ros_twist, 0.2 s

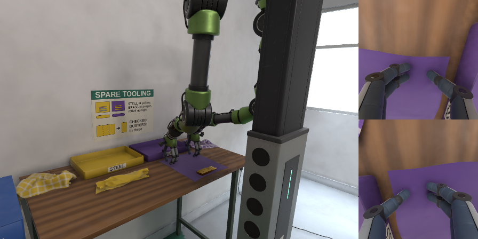R 457 -151 858, 0 -1 -100, -100 0 0, 32, tips 0 -25 145, 12 24 147, -12 24 147. L 456 39 859, 0 1 -100, 100 0 0, 32, tips 0 25 145, 12 -24 147, -12 -24 147. Base. Camera -430 777 1344, 73 -66 -21, -66 -75 4

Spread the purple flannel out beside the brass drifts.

right_twist: {linear: {x: 0.003, y: 0.000, z: 0.000}, angular: {x: 0.00, y: 0.00, z: 0.00}}
right_gripper: {position: 0.033}
right_thumb: {thumb_x: 0.000, thumb_y: 0.000, thumb_z: 0.000}
right_index: {index_x: 0.000, index_y: 0.000, index_z: 0.000}
right_middle: {middle_x: 0.000, middle_y: 0.000, middle_z: 0.000}
left_twist: {linear: {x: 0.000, y: 0.000, z: 0.000}, angular: {x: 0.00, y: 0.00, z: 0.00}}
left_gripper: {position: 0.032}
left_thumb: {thumb_x: 0.000, thumb_y: 0.000, thumb_z: 0.000}
left_index: {index_x: 0.000, index_y: 0.000, index_z: 0.000}
left_middle: {middle_x: 0.000, middle_y: 0.000, middle_z: 0.000}
cmd_vel: {linear: {x: 0.000, y: 0.000}, angular: {z: 0.00}}
